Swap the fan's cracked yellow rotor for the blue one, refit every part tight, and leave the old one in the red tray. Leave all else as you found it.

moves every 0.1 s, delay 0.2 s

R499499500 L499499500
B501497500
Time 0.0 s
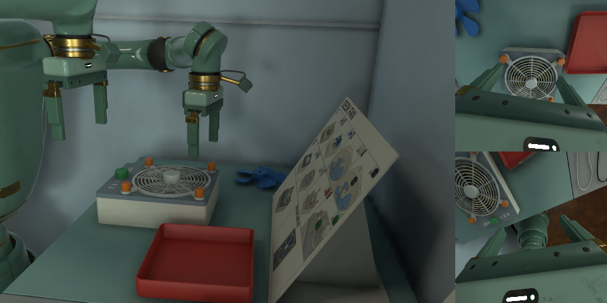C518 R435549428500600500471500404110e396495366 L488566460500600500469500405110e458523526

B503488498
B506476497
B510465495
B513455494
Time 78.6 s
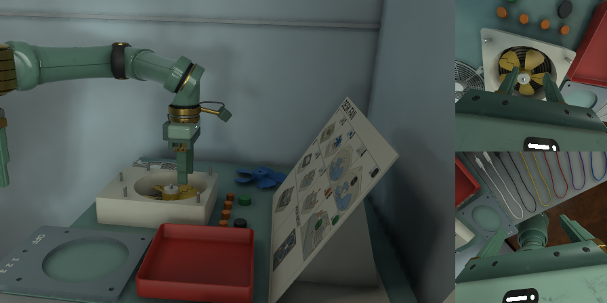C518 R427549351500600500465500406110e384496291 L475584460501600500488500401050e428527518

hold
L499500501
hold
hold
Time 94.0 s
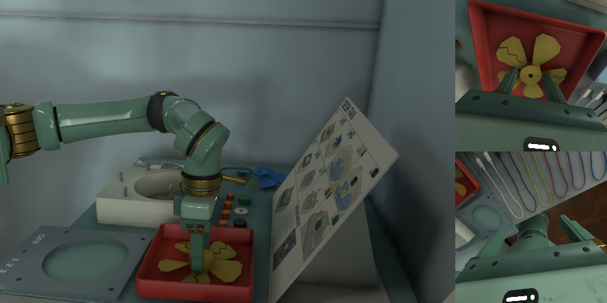C518 R426549351500600500465500406110e388511291 L490599404500600500488500401054e466549473

L500489501
L501478505
L504474518
L509479533500500500506
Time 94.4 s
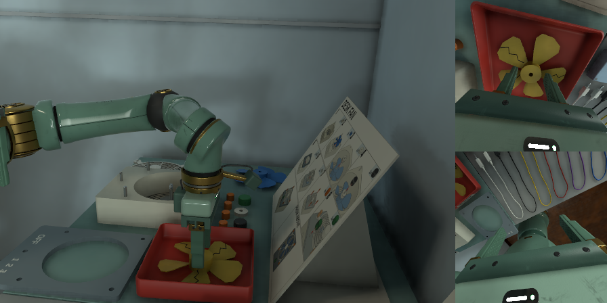C518 R427549351500600500465500406110e388511291 L491595405500600500488500401054e466547473

L512489545
L513497550
L514501552
L514502551
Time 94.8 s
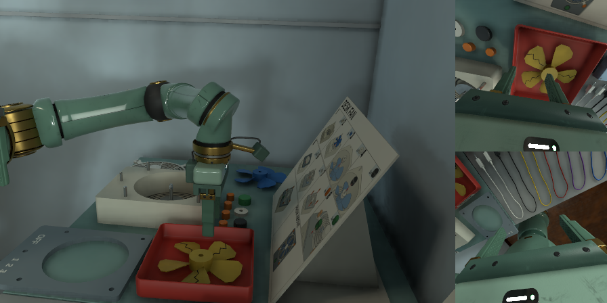C518 R427549351500600500465500406110e389511291 L497590425500600500488500401060e461546485

L514502552
L514501552
L514501551
L514501551
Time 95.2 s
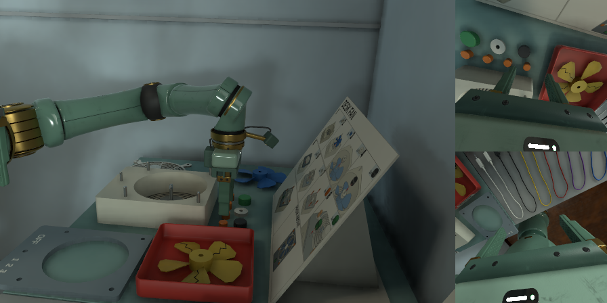C518 R427549351500600500465500406110e388511291 L503591444500600499488499401060e454549497

L514502551
L513502552
L513501552
L514501551
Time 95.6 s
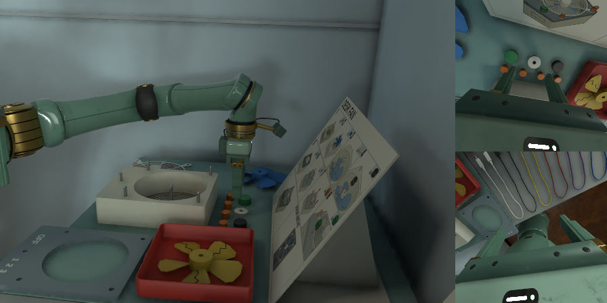C518 R427549351500600500465500406110e389511291 L510591466500600499488499401060e449551504

L514501551501500500500
L514501551
L514501551
L514501550
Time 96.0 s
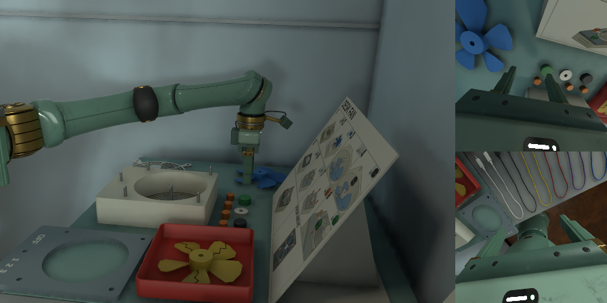C518 R427549351500600500465500406110e389511291 L516592487499600499488499401060e448552506

L513501546
L512500541
L509500532
L507500522
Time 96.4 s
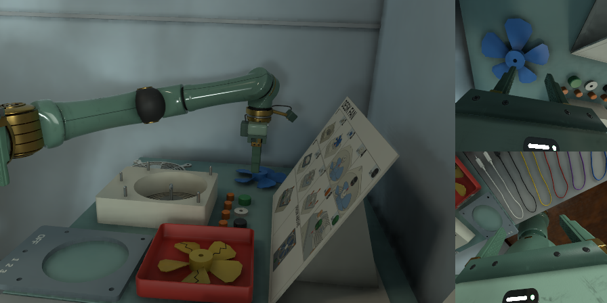C518 R427549351500600500465500406110e389511291 L522593507499600499488499401060e452552501

L504499511
hold
hold
hold
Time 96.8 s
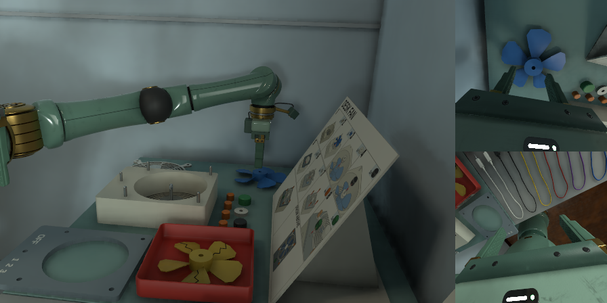C518 R427549351500600500465500406110e389511291 L524593513500600499488499401060e455551497

hold
L502509498
L503517497
L503518497
